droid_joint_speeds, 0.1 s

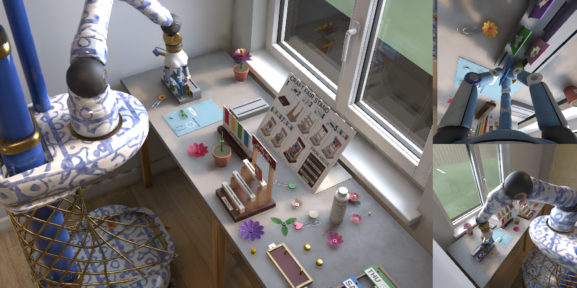R joints -62 61 -35 95 42 38 7, 463 275 80, 4 -8 -100, 100 0 4, 2, tips 0 -11 147, 7 5 144, -5 6 144. Torso joints 501. Base. Camera -213 -1244 1320, 35 64 -69, 88 -48 0

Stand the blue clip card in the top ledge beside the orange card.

[0.00, 0.00, 0.00, 0.00, 0.00, 0.00, 0.00, 1.00, -0.010, -0.003, -0.002, 0.015, -0.008, 0.010, 0.000, 0.000, 0.000, 0.000, 0.000, 0.000, 0.00]
